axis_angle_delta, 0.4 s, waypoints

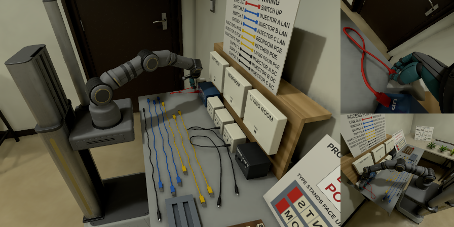R 572 321 793, 12 0 -99, 3 100 1, 8, tips 15 30 104, 21 50 106, 7 50 105. Base. Camera 256 -866 1455, 10 81 -58, 98 -17 -7

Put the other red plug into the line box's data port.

position: 1.2 -0.5 0.0; rotation: -0.31 -0.76 -0.57 0.8; gripper: 0.0; thumb: 0.4 3.8 -2.5; index: -0.6 -2.3 -1.2; middle: -0.3 -2.1 -1.2
base: 0.0 0.0 0.0
